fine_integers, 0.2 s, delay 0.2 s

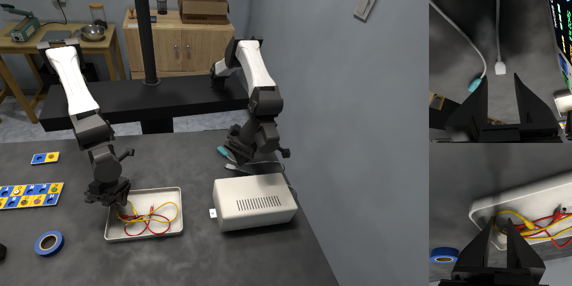R 565 -151 24, 40 -6 -91, 47 87 15, 22. L 517 251 65, -18 -31 -93, 85 -52 0, 40. Camera 973 -33 657, -66 25 -71, 28 96 8
56485,-15106,2421,7103,26302,654,2225,51700,25084,6479,25497,14280,-4688,4005

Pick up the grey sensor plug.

55722,-15042,4044,7071,26322,656,3124,51703,25083,6476,25492,14282,-4676,4005
